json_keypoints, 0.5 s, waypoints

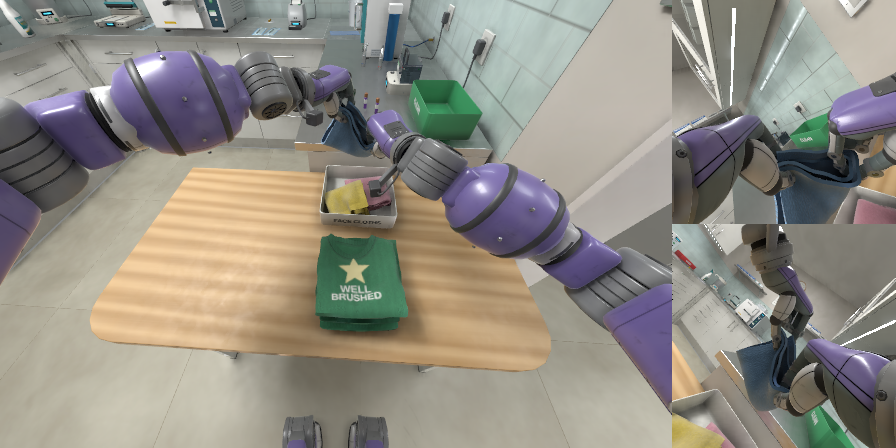R 622 -86 1015, 65 4 -76, 71 32 62, 0, tips 16 38 124, 16 56 125, 6 45 63, -10 43 56. L 675 -26 1066, 43 -35 -83, -65 52 -56, 1, tips 16 -35 124, 16 -57 124, 7 -45 63, -10 -43 55. Base. Head 0 52. Camera 161 0 1309, 62 0 -78, 0 -100 0
{"right": {"points": [544.4, -91.0, 1106.6, 614.9, -89.2, 1009.0, 629.2, -82.8, 1021.5], "thumb": [15.9, 38.1, 123.9], "index": [16.4, 56.2, 125.2], "middle": [6.5, 45.0, 62.9], "ring": [-10.0, 43.1, 55.7]}, "left": {"points": [622.6, 15.8, 1166.1, 667.8, -20.4, 1060.4, 681.5, -31.5, 1072.2], "thumb": [16.3, -34.8, 123.8], "index": [16.2, -57.1, 124.1], "middle": [6.8, -45.0, 62.7], "ring": [-10.3, -43.0, 55.4]}, "base": [0.0, 0.0, 0.000], "head": [-0.002, 0.902]}

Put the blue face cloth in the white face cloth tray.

{"right": {"points": [565.8, -108.5, 1113.9, 627.3, -106.4, 1010.5, 640.7, -95.5, 1020.6], "thumb": [15.6, 49.0, 119.9], "index": [18.1, 45.4, 121.4], "middle": [6.4, 45.0, 62.8], "ring": [-10.0, 43.2, 55.7]}, "left": {"points": [624.2, 16.9, 1154.4, 670.4, -17.0, 1048.4, 683.8, -27.0, 1059.4], "thumb": [16.2, -46.3, 120.2], "index": [18.0, -46.5, 120.2], "middle": [6.7, -45.1, 62.8]}, "base": [-0.1, 0.2, 0.000]}
